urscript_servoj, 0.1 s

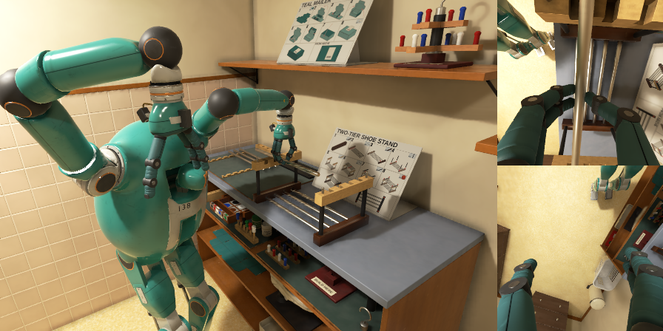R joints -9 146 40 83 -39 99 114, 401 -308 1252, 0 0 -100, -1 100 0, 126, tips 0 -75 146, 12 74 147, -12 74 147. L joints 141 -10 118 126 67 82 -19, 341 338 1061, 0 0 -100, 46 89 0, 11, tips 0 14 145, 12 -14 146, -12 -14 146. Torso joints 468. Base. Camera 817 -727 1485, -48 80 -36, 86 50 -4
servoj([-0.1630, 2.5434, 0.6910, 1.4402, -0.6889, 1.7239, 1.9877]) # right
rq_move(0) # right
set_thumb([0.000, -0.075, 0.146]) # right
set_index([0.012, 0.074, 0.147]) # right
set_middle([-0.012, 0.074, 0.147]) # right
servoj([2.4572, -0.1706, 2.0642, 2.1932, 1.1671, 1.4236, -0.3267]) # left
rq_move(234) # left
set_thumb([0.000, 0.014, 0.145]) # left
set_index([0.012, -0.014, 0.146]) # left
set_middle([-0.012, -0.014, 0.146]) # left
set_torso([0.468])
set_base([0.000, 0.000, 0.0000])

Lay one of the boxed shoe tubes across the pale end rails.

servoj([-0.1573, 2.5415, 0.6915, 1.4406, -0.6892, 1.7266, 1.9893]) # right
servoj([2.4598, -0.2335, 2.1024, 2.0937, 1.2019, 1.4711, -0.1771]) # left
rq_move(255) # left
set_thumb([0.000, 0.002, 0.140]) # left
set_index([0.012, -0.003, 0.141]) # left
set_middle([-0.012, -0.004, 0.143]) # left
